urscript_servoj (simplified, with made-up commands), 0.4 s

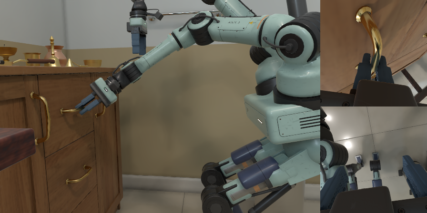R joints -20 24 -4 70 -21 81 17, 419 -141 534, 0 0 -100, 0 -100 0, 94. L joints -51 81 -65 68 -32 24 -11, 584 63 328, 70 45 -55, -61 0 -79, 13. Torso joints 154. Camera 172 863 457, 16 -98 -14, -99 -16 -2
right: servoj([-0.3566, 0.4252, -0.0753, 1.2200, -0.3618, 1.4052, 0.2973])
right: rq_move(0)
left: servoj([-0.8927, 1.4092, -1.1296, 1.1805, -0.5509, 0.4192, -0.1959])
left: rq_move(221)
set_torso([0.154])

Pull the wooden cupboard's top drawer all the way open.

right: servoj([-0.2625, 0.3792, -0.0962, 1.1891, -0.3422, 1.4358, 0.1631])
left: servoj([-0.8884, 1.4122, -1.1288, 1.1742, -0.5516, 0.4209, -0.1982])
left: rq_move(255)
